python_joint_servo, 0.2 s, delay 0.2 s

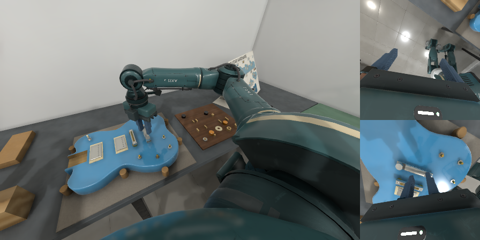R joints 92 48 -86 106 -87 95 -50, 447 -202 88, 0 1 -100, -95 -32 -1, 29. L joints 19 136 6 108 141 -100 17, 279 369 339, 0 0 -100, 0 -100 0, 110. Torso joints 344. Base. Head -43 39. Camera 92 -59 425, 56 -53 -63, -69 -73 0
right.servo_j([1.599, 0.839, -1.497, 1.853, -1.525, 1.650, -0.879])
right.gripper.move(0.029)
left.servo_j([0.332, 2.376, 0.111, 1.880, 2.467, -1.742, 0.296])
left.gripper.move(0.110)
torso.move(0.344)
base.move(0.000, 0.000, 0.000)
head.move(-0.758, 0.682)

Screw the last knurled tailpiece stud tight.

right.servo_j([1.595, 0.857, -1.488, 1.927, -1.523, 1.655, -1.777])
left.servo_j([0.332, 2.376, 0.112, 1.878, 2.468, -1.743, 0.295])
head.move(-0.757, 0.682)
